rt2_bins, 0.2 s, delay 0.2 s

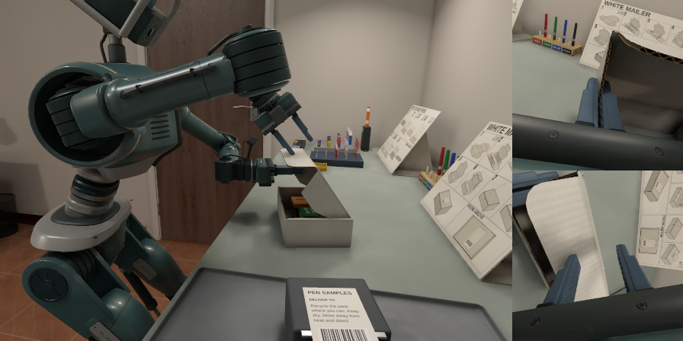R 459 -4 1019, 63 0 -78, 78 0 63, 45. L 475 84 926, 100 0 0, 0 -100 2, 2. Base. Camera 319 -783 1165, 4 96 -27, 100 -4 1

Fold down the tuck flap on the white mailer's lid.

0 128 129 127 128 128 128 148 128 128 128 128 128 128 255 128 128 128
